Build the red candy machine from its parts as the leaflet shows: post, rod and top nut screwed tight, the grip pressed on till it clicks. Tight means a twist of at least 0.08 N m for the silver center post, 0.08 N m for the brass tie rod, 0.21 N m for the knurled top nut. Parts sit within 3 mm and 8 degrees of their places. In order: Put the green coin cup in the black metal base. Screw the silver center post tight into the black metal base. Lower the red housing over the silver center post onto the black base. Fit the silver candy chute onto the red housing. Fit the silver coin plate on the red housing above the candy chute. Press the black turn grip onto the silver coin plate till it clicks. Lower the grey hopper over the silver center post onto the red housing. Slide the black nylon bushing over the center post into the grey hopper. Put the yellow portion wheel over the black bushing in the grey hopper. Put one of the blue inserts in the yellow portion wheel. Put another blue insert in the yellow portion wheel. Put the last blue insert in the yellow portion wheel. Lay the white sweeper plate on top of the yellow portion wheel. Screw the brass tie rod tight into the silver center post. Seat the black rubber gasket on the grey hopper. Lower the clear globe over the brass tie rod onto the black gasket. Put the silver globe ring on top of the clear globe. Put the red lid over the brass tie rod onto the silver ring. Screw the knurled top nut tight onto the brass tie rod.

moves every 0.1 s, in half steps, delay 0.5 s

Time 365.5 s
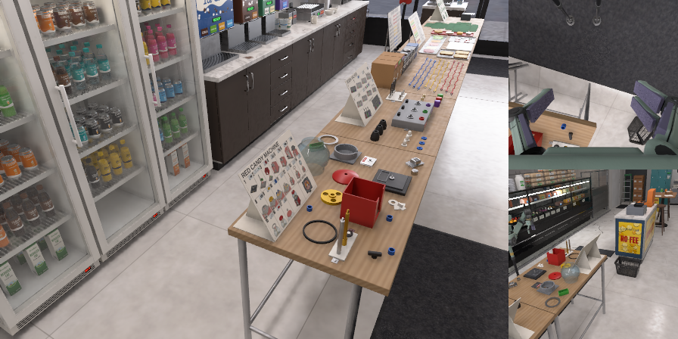C532 R683698443500600500478500402120e726680377

hold
R496498508500494500500
R490496522503486501500e488490508
R479492545504472505500e459492517
R465486568506456506500e430494529
R458484585509446508500e427482540
R454482593511440507500e427478547
R455482594513440506500e434474551
R453482595514438506500e438474556
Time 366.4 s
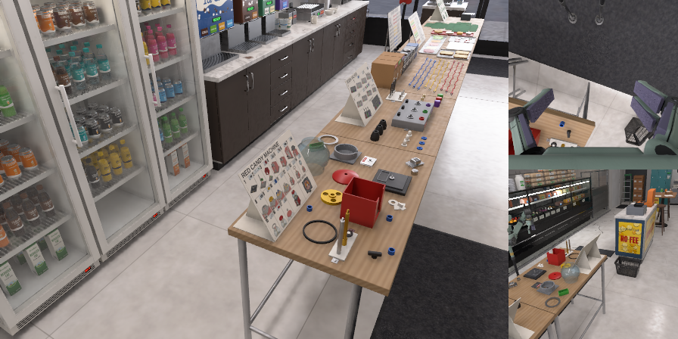C532 R680697447498600501489501401120e722679378

R453482595514438506500e460462557
R453480595516438505500e460466559
R454480597516438505500e445482564
R453482595518440505500e429502567
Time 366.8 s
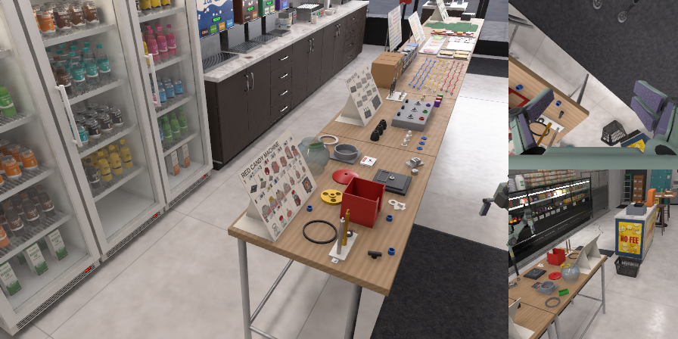C532 R670692468492599507535509407120e707674388

R451482596520440504500e425514573
R453482595522440503500e438508575
R454482593521440501500e449504575
R453480595523440501500e451504581
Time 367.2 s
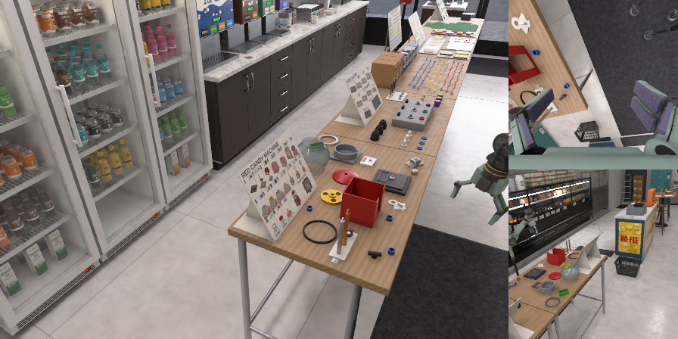C532 R661689486486598511568518428120e696667402

R451482596523442499500e457506581
R451482596525440498500e461508586
R453482595525440498500e470506583
R453480595527442498500e473508586
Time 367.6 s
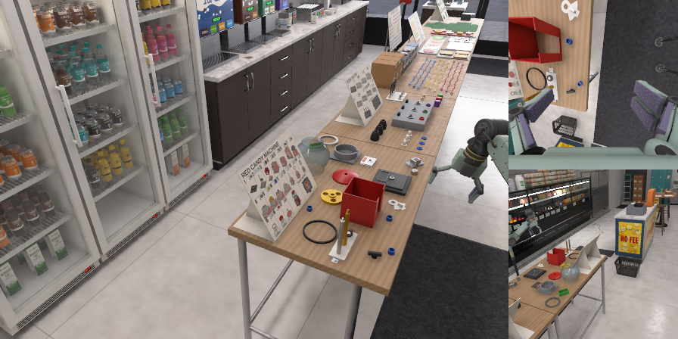C532 R650684508478596517593526473120e683668418

R452480593527444498500e483502583
R451482596528442497500e484508587
R453482595530444496500e488510588
R451482596532444496500e497504589
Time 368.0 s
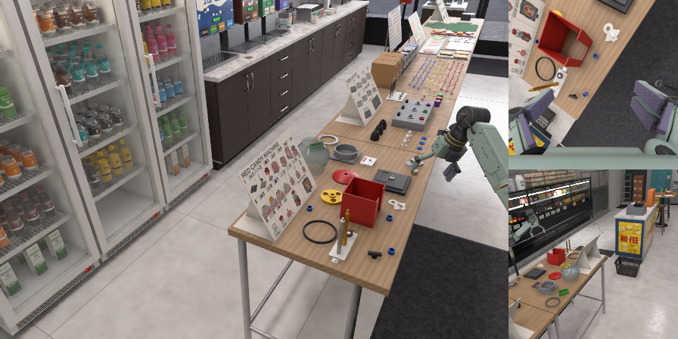C532 R641681526473594522596525513120e674669436

R452480591530446495500e502508592
R454480586530450495500e506510591
R463488573526458496500e509508575
R474494548518472498500e508502546
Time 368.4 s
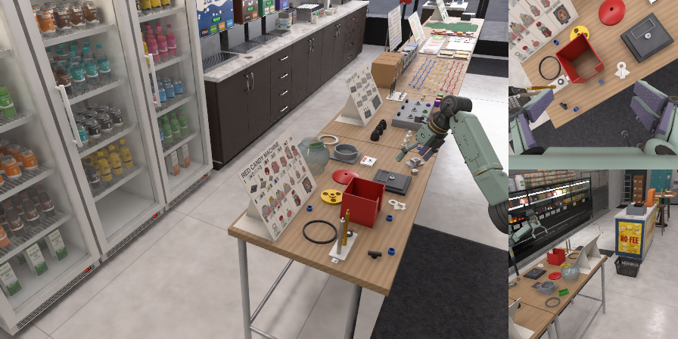C532 R630677548465589528580513559120e671671455

R484494528510484499500
R491496511504494501500
hold
hold
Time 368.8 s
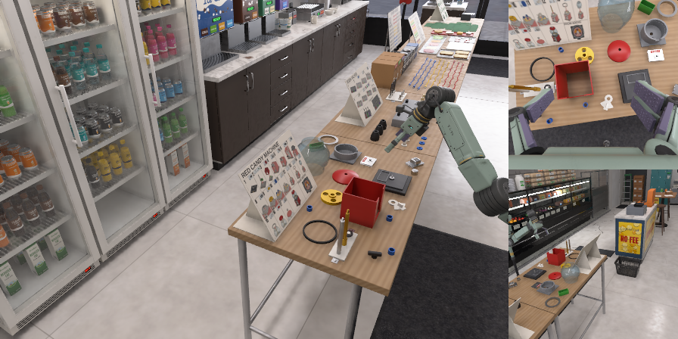C532 R622673565460586531556496583120e673672474

hold
hold
R499510498501494496460
R499524496503486491460
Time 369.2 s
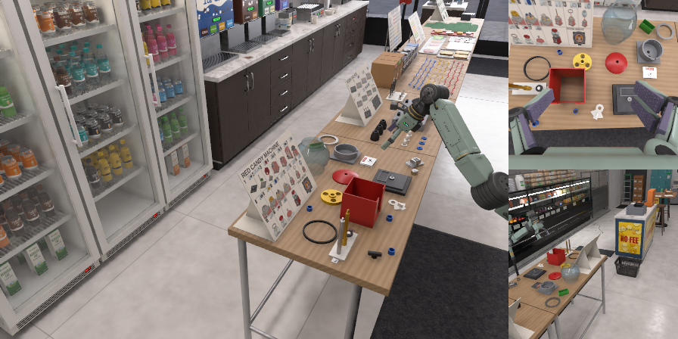C532 R621673567458585532552494585120e674671478

R496544495503476482460
R495558491503468476460
R497568490502462472460
R496572489502460472460
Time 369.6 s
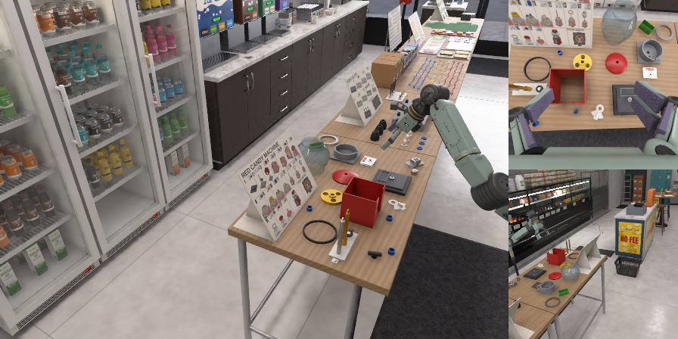C532 R621673567458585532551493586119e673672478

R497572490502460472461
R497564490500462475500
R499548492498470482500
R498532494499482490500
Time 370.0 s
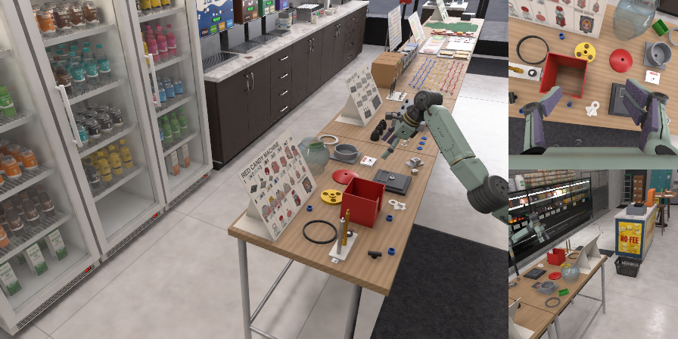C532 R620686565467591524525484595086e671676479

R499514496498492494500
hold
R501500502500500500500
hold
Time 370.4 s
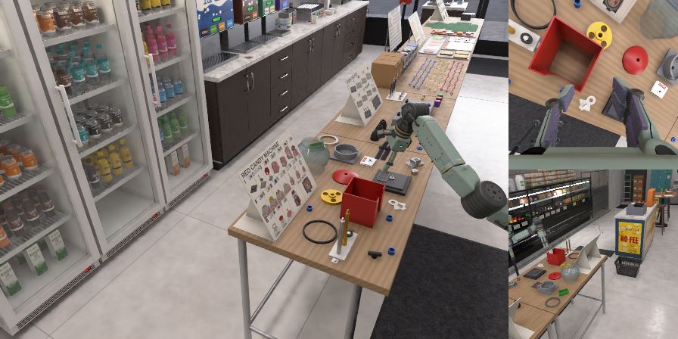C532 R619698563477596518500481598054e669682480

R500500500
hold
B504498498
B511495496
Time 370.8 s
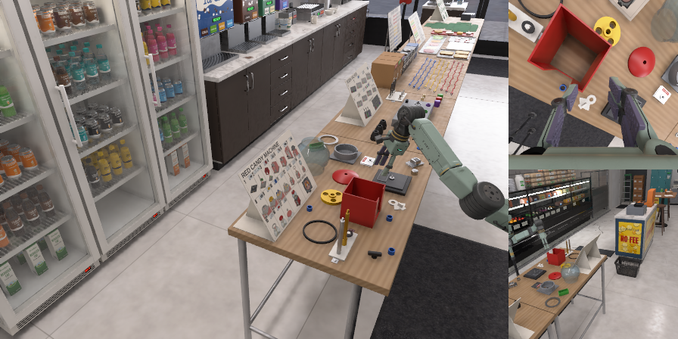C532 R619700563478596517496482598052e669682481

B520492492
B528488489
B536485486
B543481483
B548479480
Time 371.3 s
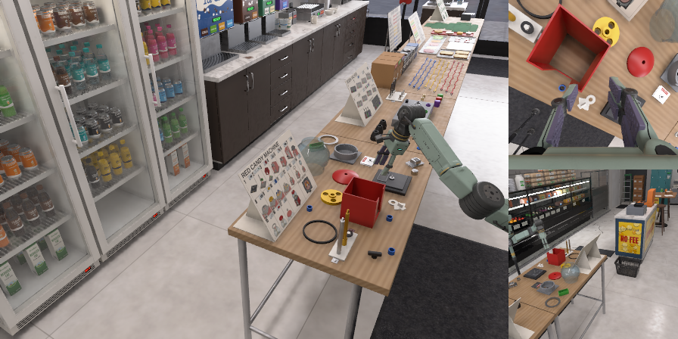C532 R619699565478596517497482598052e667682483

B553476478
B558474477
B561473476
B564472474
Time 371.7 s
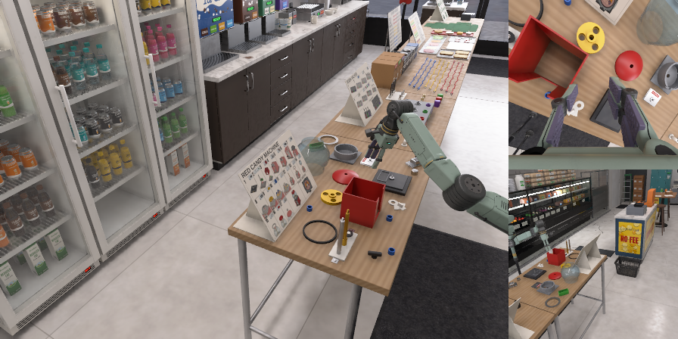C532 R611700581479596518500482598052e656682497

B567470473
B568470472
B567470473
B564471474
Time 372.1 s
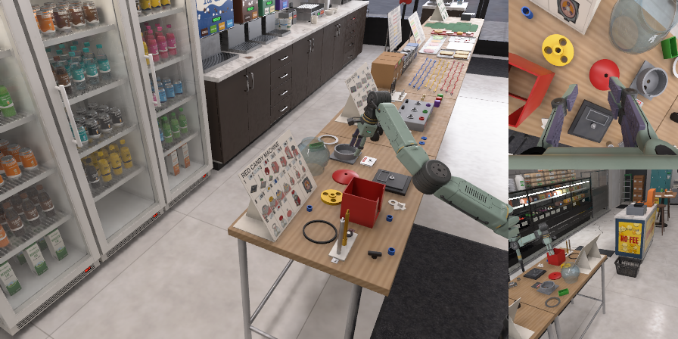C532 R599700613480596519508482598052e640682522

B561473476
B558474476
B554476478
B549478480
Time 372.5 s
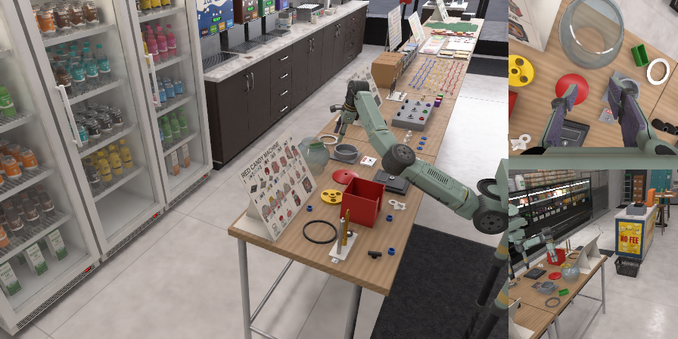C532 R588700648482596521516482597052e622682554

B542482483
B535485486
B528488489
B519492492
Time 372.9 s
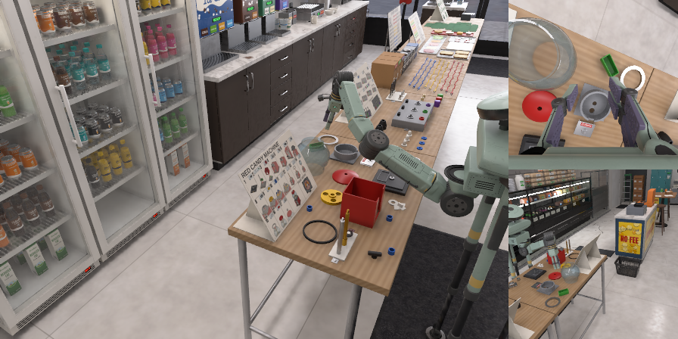C532 R582700675483596522521482596052e609682583

B511496495
hold
hold
hold
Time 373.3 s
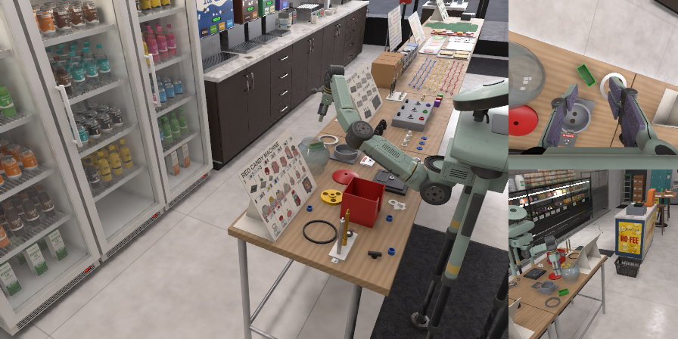C532 R579700696484596522526482595052e602682601

hold
hold
R497512499499492496500
R497528497495482491500
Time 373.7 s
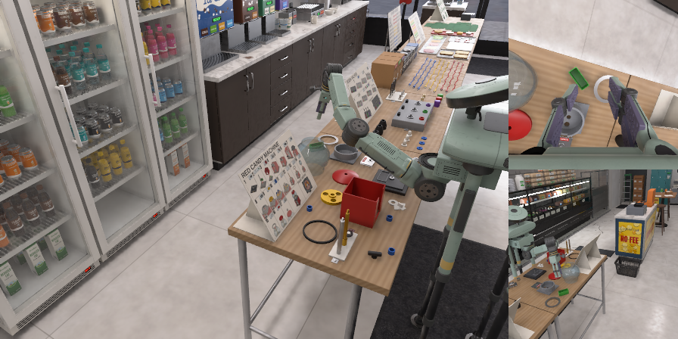C532 R579700698484596523526482595052e600682604

R494552494491470486500
R493570492488458483500
R490582489485450480500
R490586489483448480500
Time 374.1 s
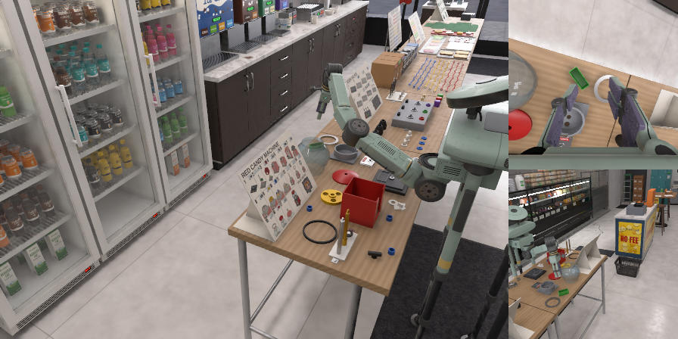C532 R578701697485597521522482596052e600683604

R491584490484452484500
R494572494486464488500
R494550496491478492500
R499530498
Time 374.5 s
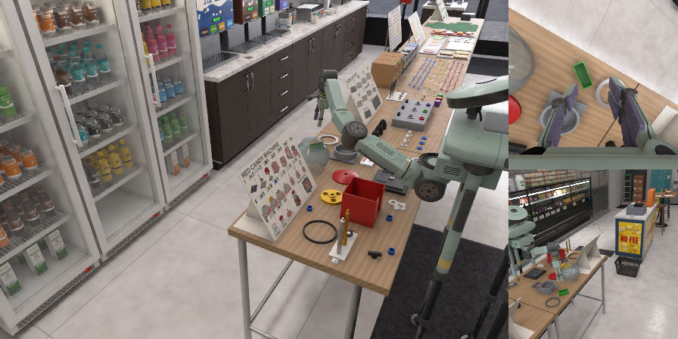C532 R577714696492599511495488599052e600688608

R500514500500498500500
hold
hold
hold
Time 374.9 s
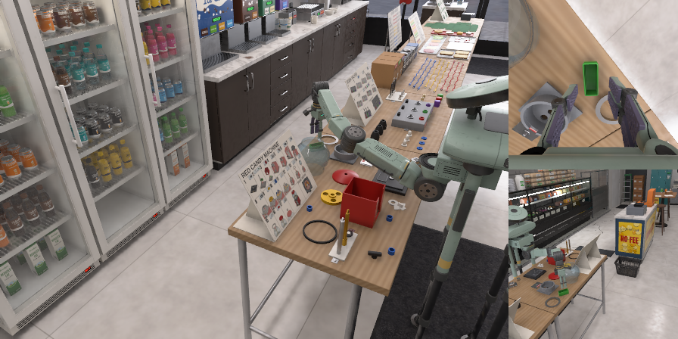C532 R575730694500600500467500594052e601695612

hold
R501506497
R503516497
R506530498500502500500
R506540498
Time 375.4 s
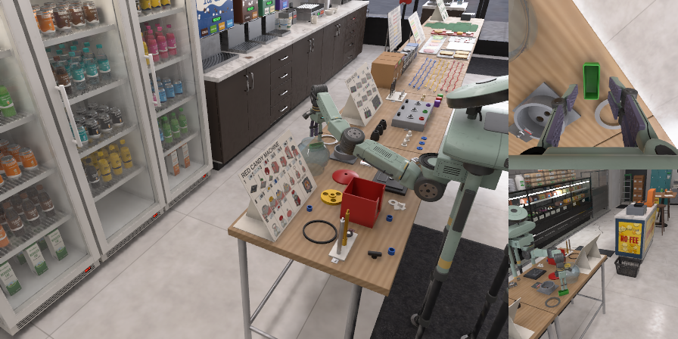C532 R575731694500600500467500594052e600696611

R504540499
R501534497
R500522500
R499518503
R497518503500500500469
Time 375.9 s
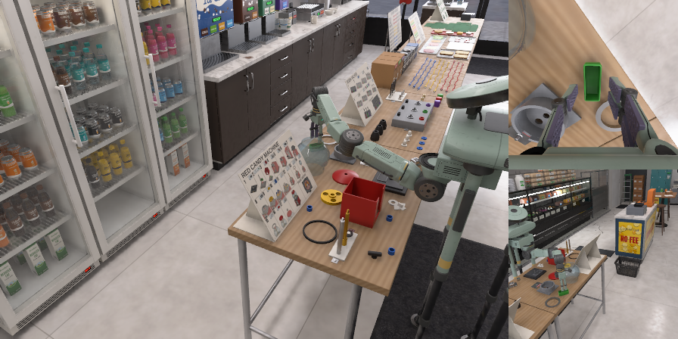C532 R576736694500600500468500595052e597699609

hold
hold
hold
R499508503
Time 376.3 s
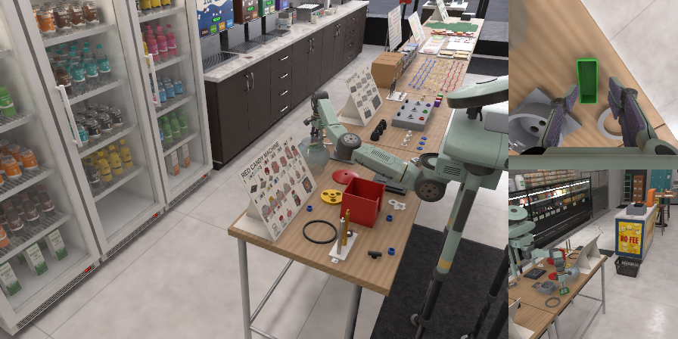C532 R577740693500600500468500595052e596701608

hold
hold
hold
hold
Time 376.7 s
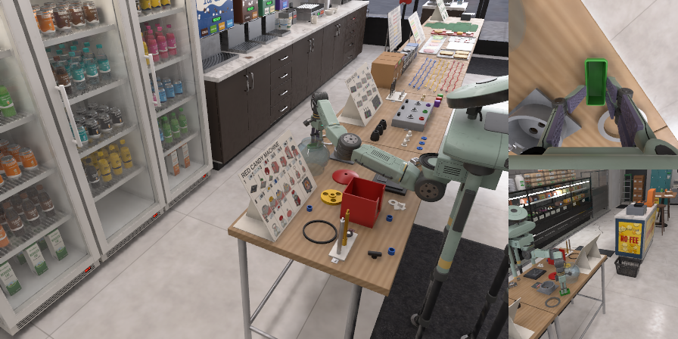C532 R577740693500600499468501595039e596702608

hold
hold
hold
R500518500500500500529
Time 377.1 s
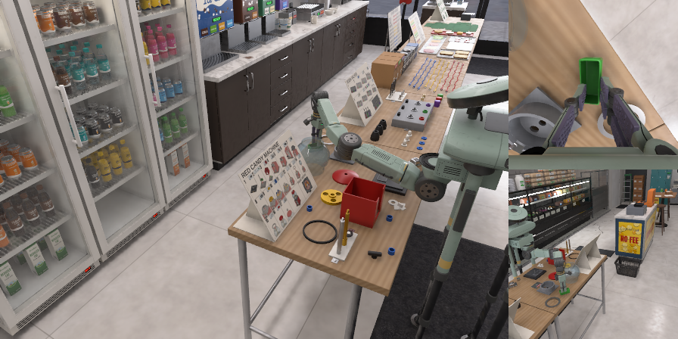C532 R577739694500600500468500595023e596701609

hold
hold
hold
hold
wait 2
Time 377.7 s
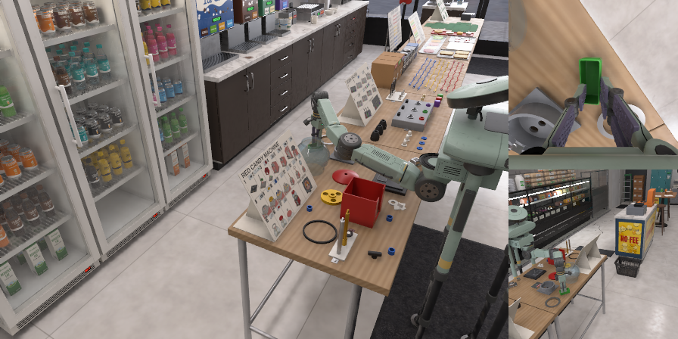C532 R577739693500600500468500595026e596701608

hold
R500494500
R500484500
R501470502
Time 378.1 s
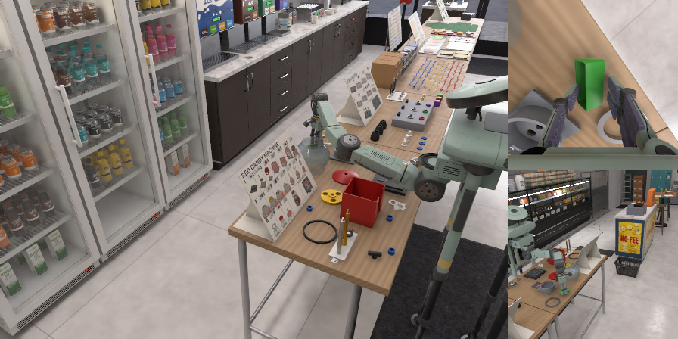C532 R577742693500600500468500595052e596702608

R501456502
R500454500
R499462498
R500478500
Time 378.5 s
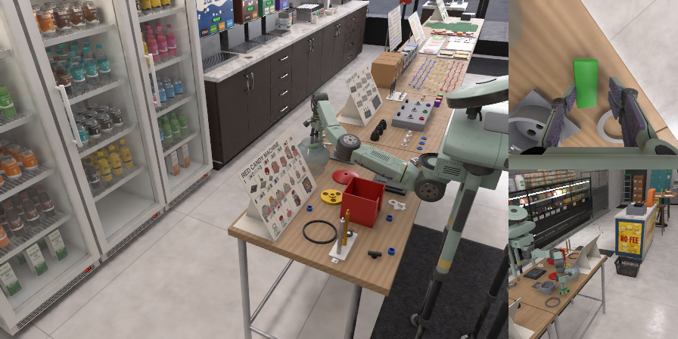C532 R577741693500600500468500595052e596701608

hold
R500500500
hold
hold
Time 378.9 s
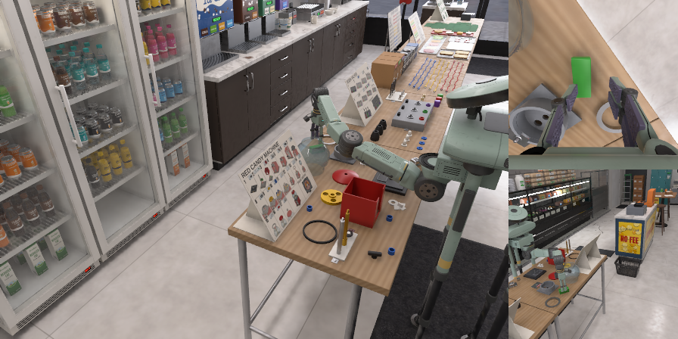C532 R577732694500600500468500595052e599697610

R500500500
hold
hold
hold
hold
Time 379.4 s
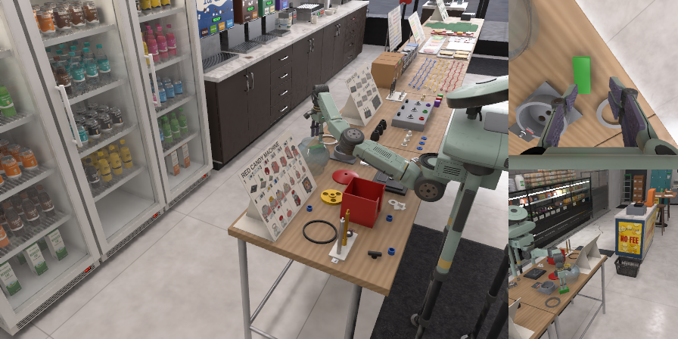C532 R577730694500600500468500595052e599696610

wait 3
B500498500
B500491500
B500482500
B500473500
B501467500
B501464500
B501465500
B500468500
B500475501
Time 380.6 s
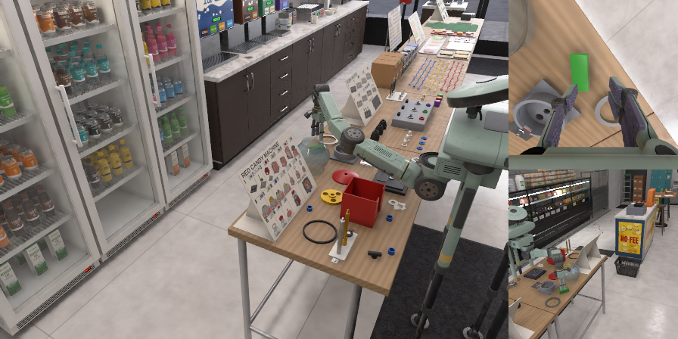C532 R579730698500600500468500595052e602696616

B500484501
hold
hold
hold
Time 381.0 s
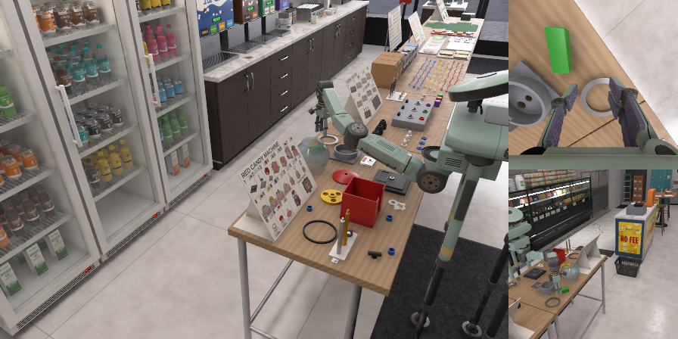C532 R587731712500600500468500595052e609696629

hold
hold
hold
hold
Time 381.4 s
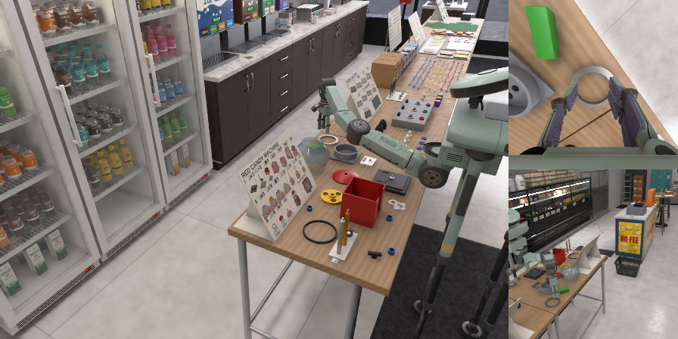C532 R589731715500600500468500595052e611696632

R494498500500490500500
R485496499500480500500
R473492496500462500500
R463490495500448500500
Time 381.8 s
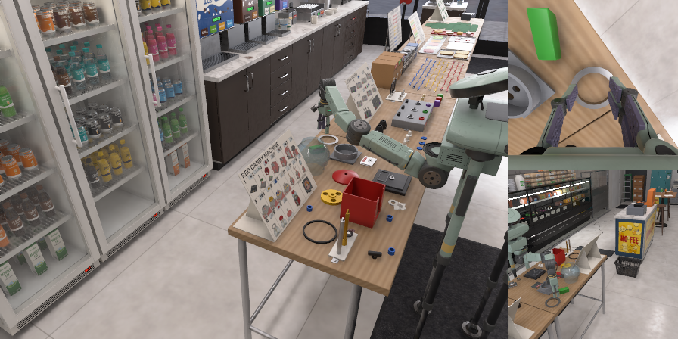C532 R589730715500600500468500595052e611696632

R456488495500440500500
R456488495500438500500
R463498495500446500500
R470506497501456502500
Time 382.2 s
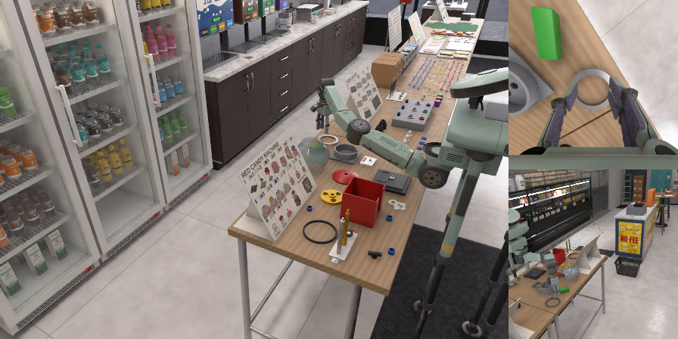C532 R585729714500600500450500586052e612695633

R481514500501474502500
R491514499500488500500
R496510499
R498504501
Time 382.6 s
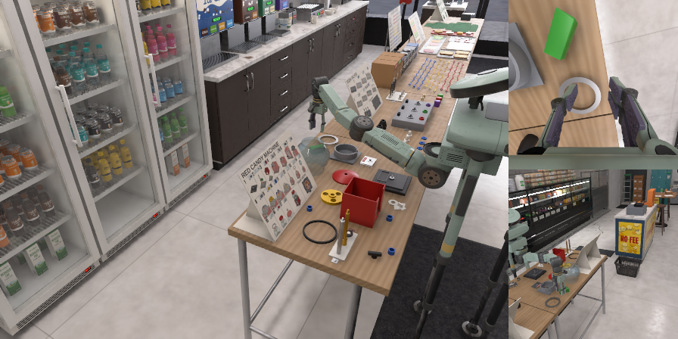C532 R576728713501600500419501559052e617693637

hold
hold
hold
R498492488501502502500
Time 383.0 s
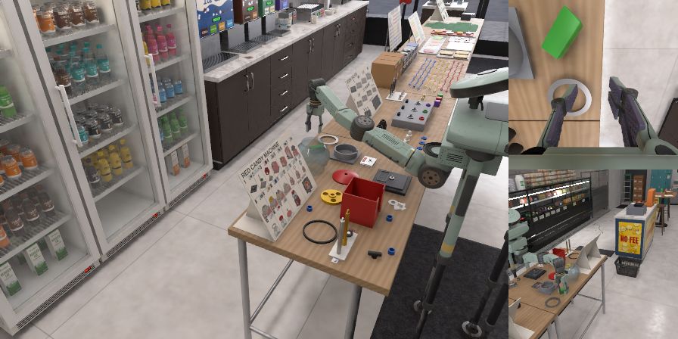C532 R574730713500600500414500551052e617694638

R495480470501506504500
R490462444502510506500
R487450422502514506500
R486444410502516508500
R486442404502516508500
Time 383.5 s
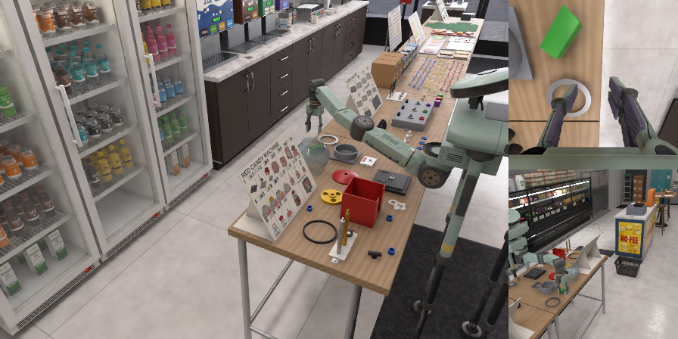C532 R575730713500600500414500552052e616694636

R484440398501518508500
R484440400500518506500e480462399
R485442402500518506500e490460403
R484440398498518507500
